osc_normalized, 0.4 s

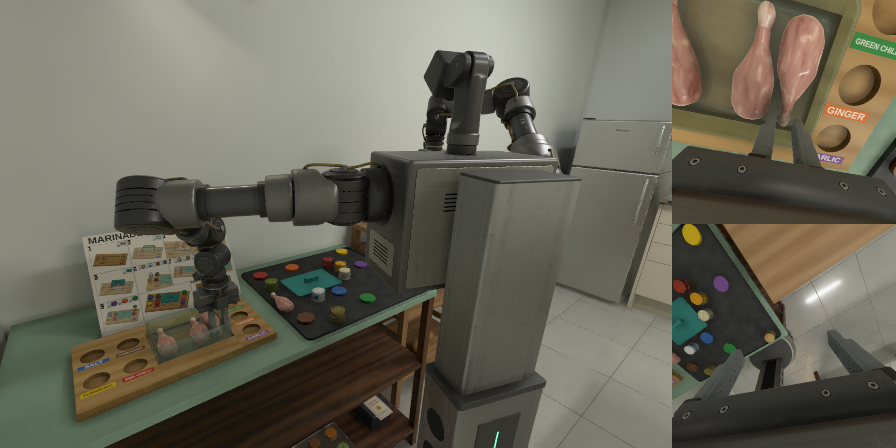R 561 -279 1178, 0 0 -100, 0 -100 0, 110. L 311 532 833, 0 0 -100, 35 -94 0, 22. Base. Camera -564 490 1402, 90 -31 -30, -31 -95 3

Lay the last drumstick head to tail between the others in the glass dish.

[0.000, 0.000, 0.000, 0.000, 0.000, 0.000, -1.00, 0.116, -0.230, 0.271, 0.000, 0.000, 0.000, 0.61, 0.000, 0.000, 0.000]
